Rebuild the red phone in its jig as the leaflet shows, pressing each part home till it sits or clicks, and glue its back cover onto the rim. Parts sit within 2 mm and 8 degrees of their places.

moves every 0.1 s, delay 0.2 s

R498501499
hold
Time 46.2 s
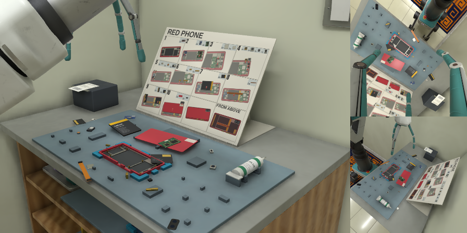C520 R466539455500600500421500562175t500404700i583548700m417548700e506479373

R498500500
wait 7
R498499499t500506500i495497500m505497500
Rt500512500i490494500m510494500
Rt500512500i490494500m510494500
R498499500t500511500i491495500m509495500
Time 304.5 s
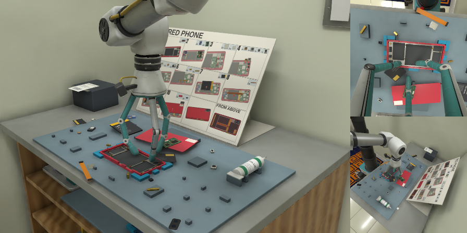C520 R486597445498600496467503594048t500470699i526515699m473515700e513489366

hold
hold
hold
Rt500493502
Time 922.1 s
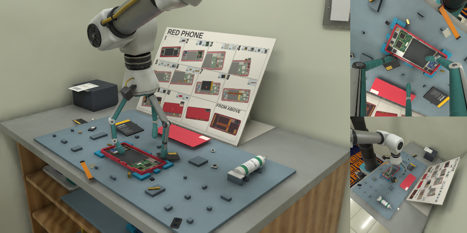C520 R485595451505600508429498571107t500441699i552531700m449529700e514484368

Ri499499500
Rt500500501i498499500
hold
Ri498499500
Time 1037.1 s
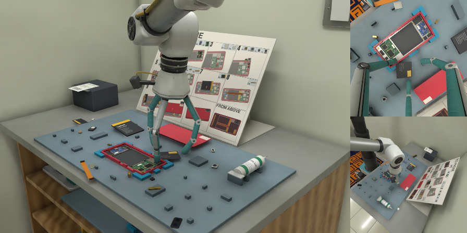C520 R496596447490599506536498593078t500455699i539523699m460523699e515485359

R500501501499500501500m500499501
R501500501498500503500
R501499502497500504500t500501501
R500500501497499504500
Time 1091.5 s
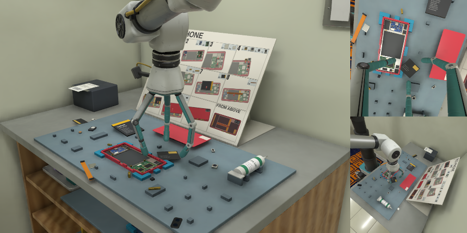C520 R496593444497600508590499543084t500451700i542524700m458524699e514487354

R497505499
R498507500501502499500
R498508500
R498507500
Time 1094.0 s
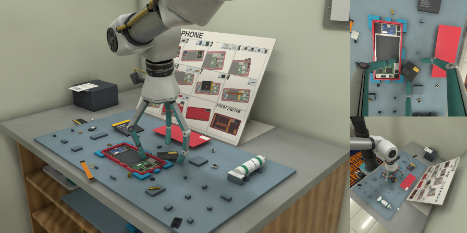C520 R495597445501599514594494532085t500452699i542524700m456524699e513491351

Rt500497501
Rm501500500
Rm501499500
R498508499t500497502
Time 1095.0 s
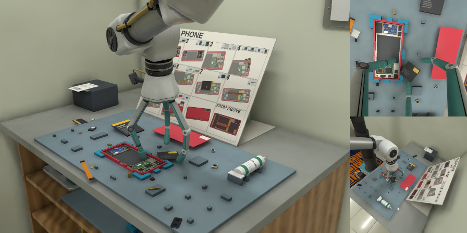C520 R495597445502599513593494535084t500452699i542524700m457525699e513490352

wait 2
R498510499501501499500t500495501
R498510499501501500500t500494501
R499510499502501501500
R499510499502500501500
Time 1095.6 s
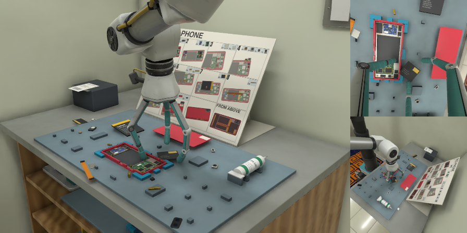C520 R495596445501599513593495535084t500452700i542524700m457525699e513490352

hold
R497509499501500500500
hold
Rm500501502
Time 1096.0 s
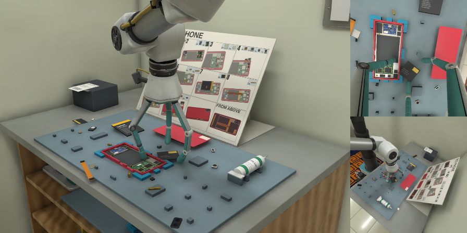C520 R496597445499599513594497535085t500451700i542524700m458523698e513489352

Rm500502502
Rt500496500
hold
hold
Rm500503502
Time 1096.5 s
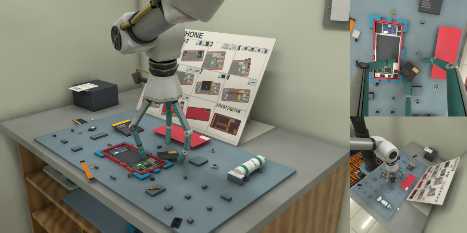C520 R496597445499599513594496535085t500450700i542524700m458523699e513490352

hold
hold
R496510499501499500500t500498500m500503502
R496510500501497499500m500504502
R495510500501496499500
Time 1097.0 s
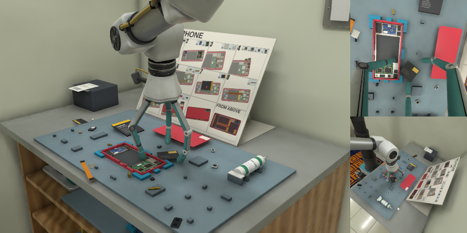C520 R496597445500599513594496535085t500450700i542524700m458523699e513490352

R495510501501496499500t500498501
Rt500498501
Rm503504502
hold
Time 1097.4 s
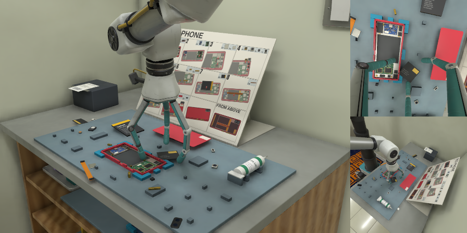C520 R495597445501599512592495538086t500451699i542524700m455524700e513490353

R497511500502499500500m504504501
Rm505504501
hold
Rm506505501
Rt500496501m507505501
hold
Rm508505501
hold
Rt500495501m509505500
R498511500502498500500
R497511500502497500500m510505500
R497510501502496499500
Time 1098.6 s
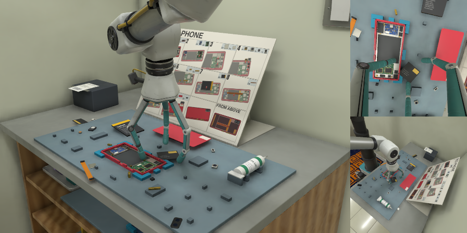C520 R495597445500599512592495538086t500452699i542524700m455524700e513490353

R496510501502495499500
Rt500494501m511504501
hold
Rm513505501
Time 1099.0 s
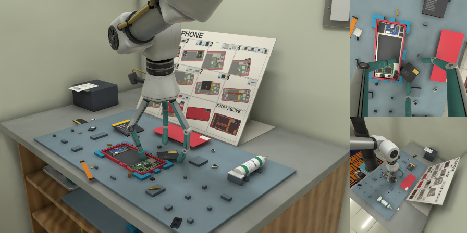C520 R495597446500599512591495541086t500452699i542524700m455525699e513490353

Rt500494501m514505500
Rt500494501
Rm515505500
hold
Rm516505500
Rt500494501m517505500
Rt500493501
Rm518504500
hold
R497511501502497499500m519505500
R496511501502496499500m519505499
R496511502502495499500m520505499
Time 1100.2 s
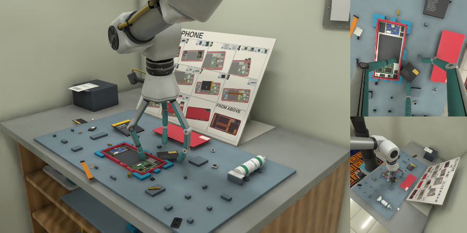C520 R495597446500599512591495542086t500451700i542524700m455524700e513490354

R496511502502494499500
R495510502502494499500m521505499
Rm522505499
R496510503m523505499
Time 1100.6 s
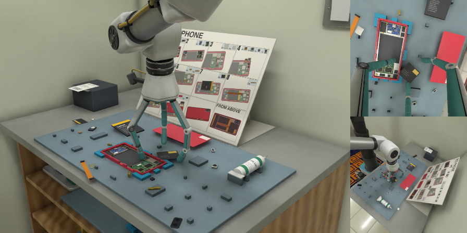C520 R494597446499599512590495544087t500451699i542524700m454524699e513490354

R496510503503496499500
Rm524505499
hold
Rm525505498
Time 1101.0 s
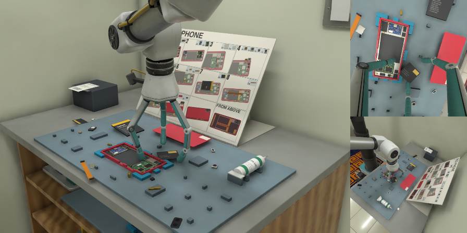C520 R494597445499599511589496546087t500451699i542524700m454524699e513490354

Rm526505498
Rt500495501
Rm527505498
hold
Rm528505498
hold
Rt500496501m529505498
Rm529505497
Rm530505497
hold
Rt500496501m530505497
Rm531505497
hold
Rm532504497
Rt500497501
hold
Rm533504496
hold
Rm534504496
Rm534503496
hold
Rm535503496
Rt500497501
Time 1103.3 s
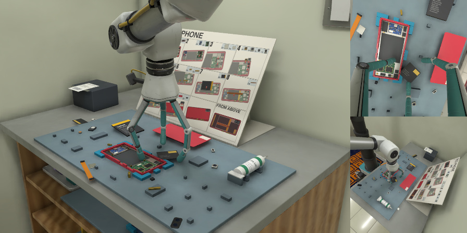C520 R494597445499599511589496545086t500451700i542524700m456525699e513490354

hold
Rm536502496
hold
hold
hold
Rt500498501m537502495
hold
hold
Rm538501495
hold
hold
Rm538500495
hold
hold
R496510505503497499500
Rm538500494
hold
Rt500499501
Rm538499494
hold
hold
hold
hold
Rt500500501
hold
Rm538498494
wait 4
Rt500501501
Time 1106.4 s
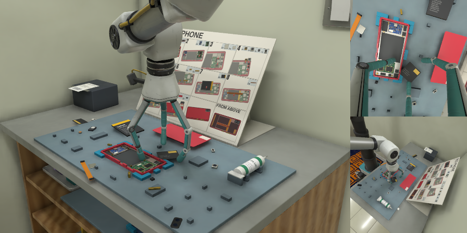C520 R494597445499599511589496545086t500450699i542524700m457525699e513489354

Rm539498494
hold
Rm539497494
hold
hold
hold
Rt500502501
hold
hold
Rm539496494
hold
hold
hold
Rt500503501
hold
hold
Rm539495494
hold
hold
hold
hold
hold
Rm540495494
Rt500504501
Rm540494494
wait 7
Rm540493494
Rt500505501
hold
hold
hold
hold
Rt500505500
hold
Rm540492493
hold
hold
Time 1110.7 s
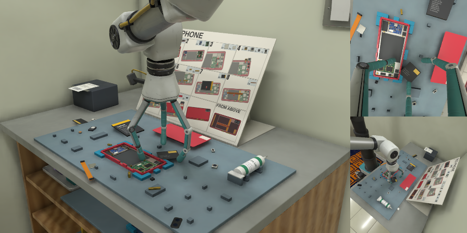C520 R494597445499599511589496546085t500451699i542524700m458525699e513489354

Rt500505501
hold
hold
hold
hold
hold
hold
hold
hold
hold
Rm540492493
hold
hold
hold
Rm540491493
hold
hold
hold
hold
Rt500506501
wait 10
Rm540490493
hold
hold
hold
hold
hold
hold
hold
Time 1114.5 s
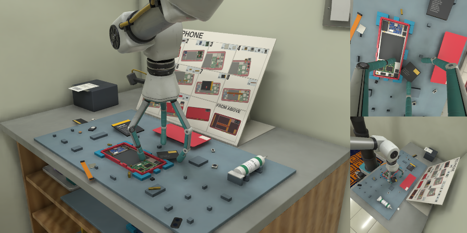C520 R494597445498599511589496546085t500451700i542524700m458525699e513489354

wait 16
Rt500507501m539489493
hold
hold
Rt500506500
hold
hold
hold
hold
hold
hold
hold
Rt500506501
hold
hold
hold
hold
hold
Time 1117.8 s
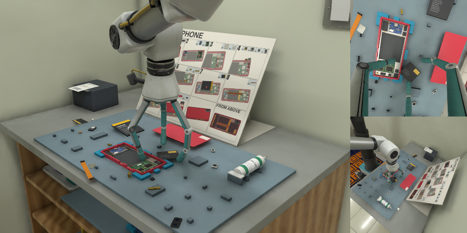C520 R494597445498599511589496546085t500451699i542524700m458524699e513489354

hold
hold
hold
hold
hold
hold
hold
hold
hold
hold
hold
hold
hold
hold
hold
hold
hold
hold
hold
hold
Rt500506501
Rm538490494
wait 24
Rt500505500
hold
hold
hold
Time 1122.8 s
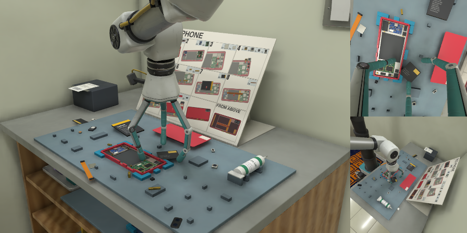C520 R494597445498599511589496546085t500451700i542524700m458524699e513489354

hold
hold
Rt500505501
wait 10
Rm537490494
hold
Rt500506501
hold
hold
hold
Rt500505501
hold
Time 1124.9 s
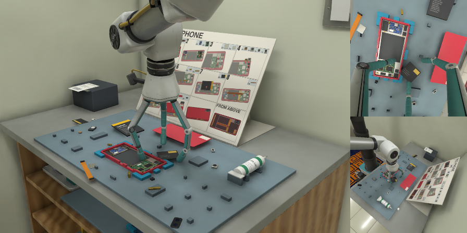C520 R494597445498599511589496546085t500451700i542524700m458524699e513489354

hold
hold
hold
Rm537491494
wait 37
Rm537492495
hold
hold
hold
hold
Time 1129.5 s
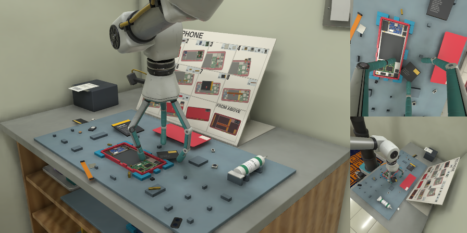C520 R494597445498599511589496546085t500451700i542524700m458524699e513489354

hold
Rt500505500
hold
hold
hold
Rt500505501m536492494
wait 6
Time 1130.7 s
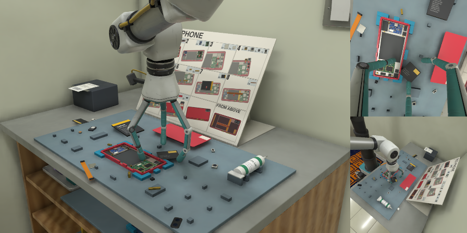C520 R494597445499599511589496546085t500451699i542524700m458524699e513489354

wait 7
Rt500505501
hold
R495510505503497498500
R495509505503497496500
R494509505503497494500
R494508505503498493500
R495508505503498493500
Rt500502502
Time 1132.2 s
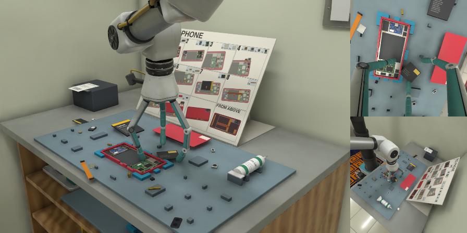C520 R494597445500599511588495546083t500452699i542524700m458524700e513490354

hold
Rm535494494
Rt500502502
Rt500501502
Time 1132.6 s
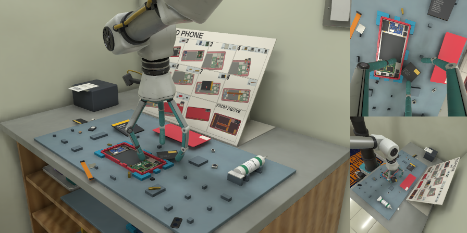C520 R494596445503599511588493546083t500453699i542524700m458523700e513490354

Rt500502501m532496495
Rt500501501m531496495
Rm530497496
R497511505503498499500t500501500
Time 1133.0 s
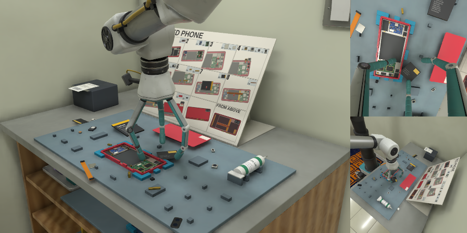C520 R494596445504599511588492546081t500452700i542524700m461522699e513490355

R498511505503498502500m529498496
R498512505503498504500m529498497
R498512505504498505500m528499498
R498512505504497506500t500501500m527500498
R498512505503497506500m526501499
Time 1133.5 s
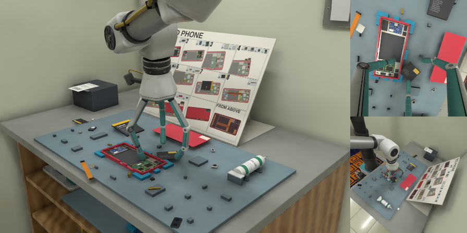C520 R494596445501599511589494546081t500451700i542524700m462521698e513490354

R497512505503497505500m525501499
Rm525502500
Rm523504501
Rt500503501m522505501
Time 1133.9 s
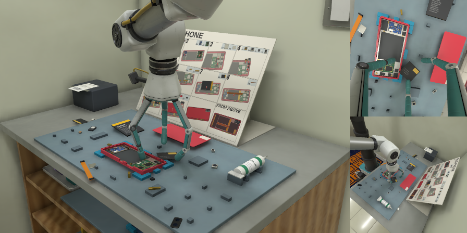C520 R495596445497599511589498546082t500450700i542524700m462520697e513489354

Rm522506501
Rt500503500m521507501
Rt500503500m520507502
Rm520508502
R496512504503498502500m519509502
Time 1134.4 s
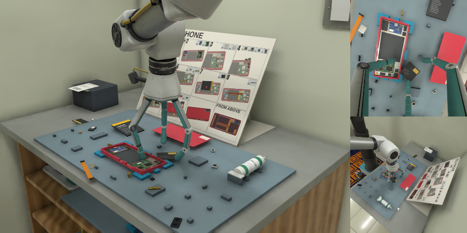C520 R495596445497599511589497546081t500451700i542524700m462521698e513489354

R495513504503498501500m518510502
R495514504503497500500m517510502
R495514505503497499500t500502500m516511502
Rm516511502
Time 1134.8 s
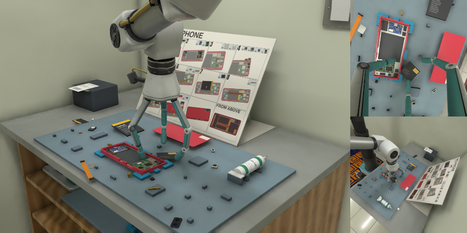C520 R495596445498599511589496546081t500452700i542524700m461521699e513489354

R496514505503498500500t500501500m516512502
Rm515512502
Rm515513502
R497514504t500500501m514513502
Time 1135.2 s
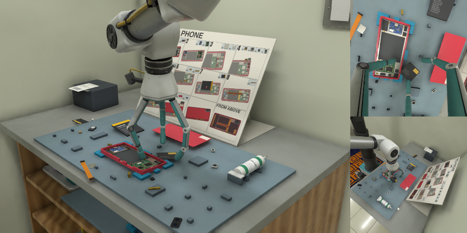C520 R494596445500599511588494546081t500452699i542524700m461522699e513490354

Rm514514501
Rt500499501m513514501
Rm513515501
Rt500498501m512515501
Rm511515501
Rt500497501m511516501
R497515504503498500500m510516501
R497515504503498498500t500496501
R496516504503498497500m509517501
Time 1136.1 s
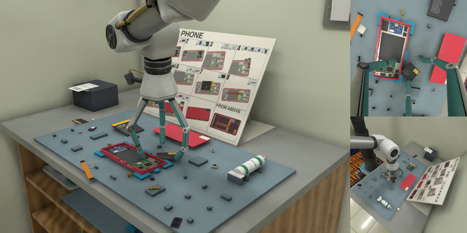C520 R494596445500599511588495547081t500453699i542524700m460522699e513490354

R496516504503498497500
Rt500495502m508518501
Rt500494502m508517500
Rt500492502m508517500
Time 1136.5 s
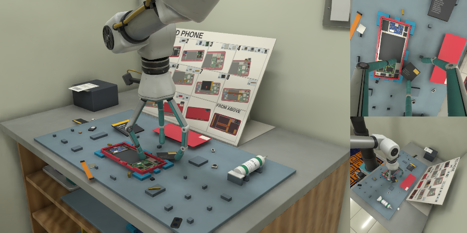C520 R494596445503599510588493547081t500454699i542524700m460523700e513490355

R499516504504499498500
Rt500490503m507517500
hold
Rt500489503
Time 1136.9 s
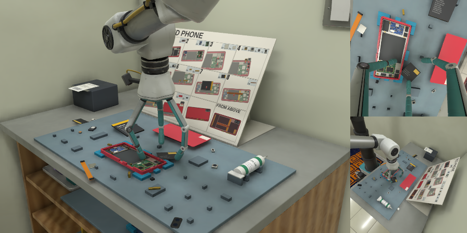C520 R493596445502599510588493547081t500455699i542524700m459524700e513490355

Rt500488502
Rm507516500
Rt500487502
Rt500487502
R498515503504500498500
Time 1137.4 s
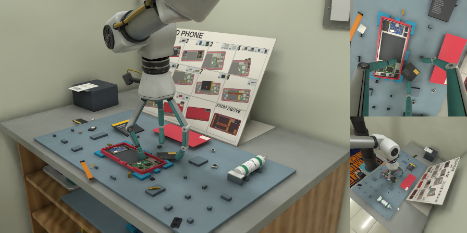C520 R494596445502599510588493547082t500454699i542524700m458525700e513490355

R499514503504501499500t500486502m506515499
R499513503504502499500
R499512503504502499500
R498511502503502499500t500487501
R498510502503502499500t500487501m505515500
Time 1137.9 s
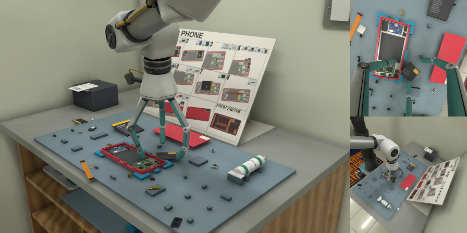C520 R494596445501599511589494546083t500453700i542524700m459525699e513490354

R498509501503502499500
R498508501503502499500m504515501
R498507500503502498500e500500499
R499506500m503514501e499502500
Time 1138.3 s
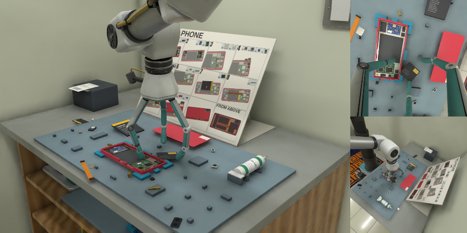C520 R494596445500599511590495543085t500450700i542524700m460526699e513490354

R499505500502501497500t500491500e499502500
R499504500502501497500m502512500e499503500
R499503500t500493500m501512500
R499502500501501498500m501509500
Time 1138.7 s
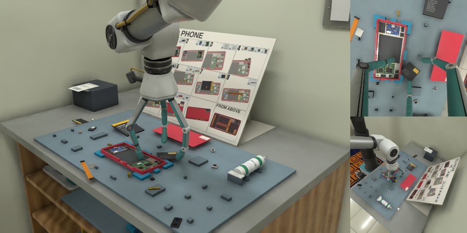C520 R494596445501599512591494540086t500448700i542524700m460527700e513490353

R498501498501502498500t500498500m497491500
R498500498t500499500m496488500
R497499498t500501500m497490500
R498498499t500502500
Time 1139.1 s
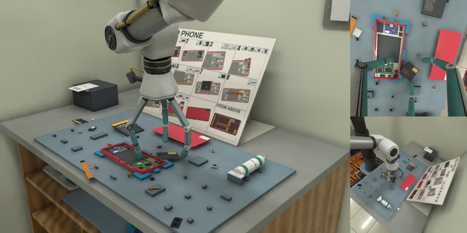C520 R495596446503599513592493539091t500444700i542524700m459532700e513489353

R498497500t500503500
R499497500500500499500t500505500
R498496500t500505500
R498497500
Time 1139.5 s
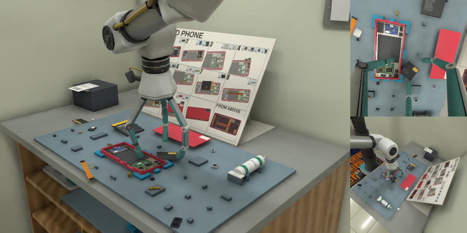C520 R495595445504599513592491538088t500447700i542524700m457525700e513489352

R498497500
R499498500
hold
hold
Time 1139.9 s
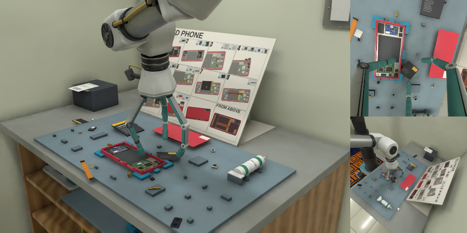C520 R495594445504599513592491538085t500451700i542524700m457525700e513489352

R498500499
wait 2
R495500501499493500500t500497500i503502500m498501500
R492500502499486500500t500491500i508505500m493504500
R489500503499481500500t500486500i512507500m488506500
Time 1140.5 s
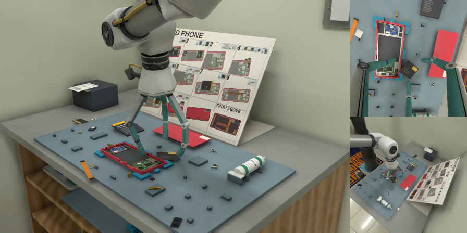C520 R495593445504599513592491538085t500451700i542524700m457525700e514489352

R488500503499479500500t500485500i514508500m486508500
R488499503499479501500
R488499504499479501500
R489499503499479501500
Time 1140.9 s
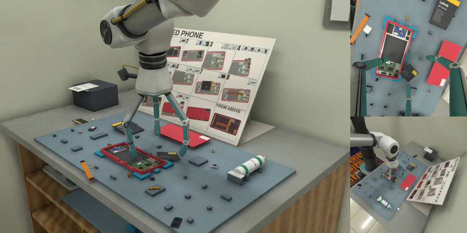C520 R492593446501599513582492557119t500434700i557533700m443533700e514488353

R488500503499479501500
R489499503499479501500e502493512
R489499503500480501500
R492499502500486500500
